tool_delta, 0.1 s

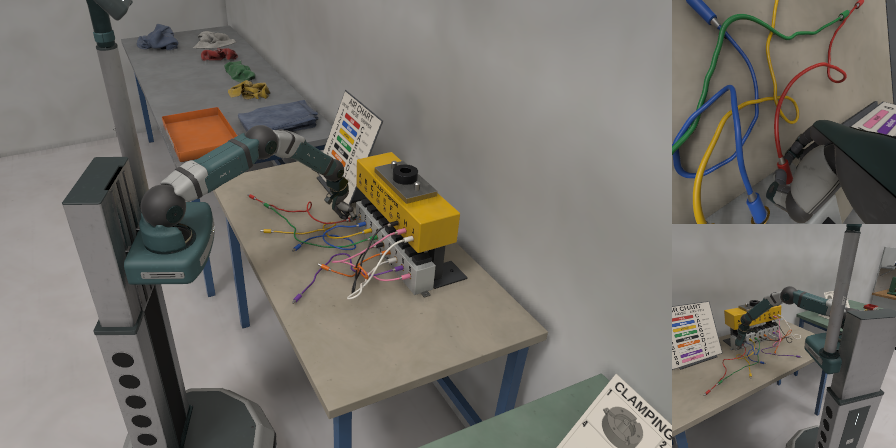R 50 1194 1778, 63 74 -22, -44 58 69, 2, tips 20 35 106, 18 57 107, 6 45 63. Base. Camera 2060, -1 56 83, 100 1 0

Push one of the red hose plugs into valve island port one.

R502501499500500500498t500509496i502490495m500500499
